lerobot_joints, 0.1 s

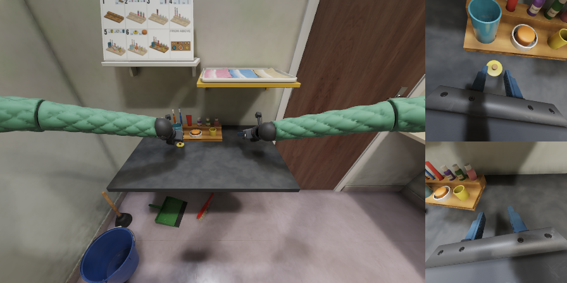R joints 111 50 -126 118 25 -38 -92, 839 -177 89, 79 31 -53, 37 -93 0, 49. L joints 109 49 -121 118 48 -54 -100, 810 195 61, 66 -9 -75, -14 -99 0, 36. Torso joints 537. Base. Head 0 34. Camera 150 0 514, 82 0 -57, 0 -100 0
{"right_j1.pos": 111.4, "right_j2.pos": 49.5, "right_j3.pos": -126.3, "right_j4.pos": 117.8, "right_j5.pos": 25.0, "right_j6.pos": -37.6, "right_j7.pos": -91.6, "right_grip.pos": 45, "left_j1.pos": 108.8, "left_j2.pos": 48.6, "left_j3.pos": -120.7, "left_j4.pos": 118.3, "left_j5.pos": 48.5, "left_j6.pos": -53.9, "left_j7.pos": -99.9, "left_grip.pos": 33, "t1.pos": 537.5, "forward.pos": 0.0, "left.pos": 0.0, "turn_left.pos": 0.0, "pan.pos": 0.0, "tilt.pos": 34.5}

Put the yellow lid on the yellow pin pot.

{"right_j1.pos": 111.3, "right_j2.pos": 49.7, "right_j3.pos": -126.3, "right_j4.pos": 117.8, "right_j5.pos": 24.9, "right_j6.pos": -37.5, "right_j7.pos": -91.7, "right_grip.pos": 45, "left_j1.pos": 108.6, "left_j2.pos": 49.0, "left_j3.pos": -120.8, "left_j4.pos": 118.6, "left_j5.pos": 47.5, "left_j6.pos": -53.9, "left_j7.pos": -99.6, "left_grip.pos": 30, "t1.pos": 537.5, "forward.pos": -0.1, "left.pos": 0.1, "turn_left.pos": 0.0, "pan.pos": 0.0, "tilt.pos": 34.5}
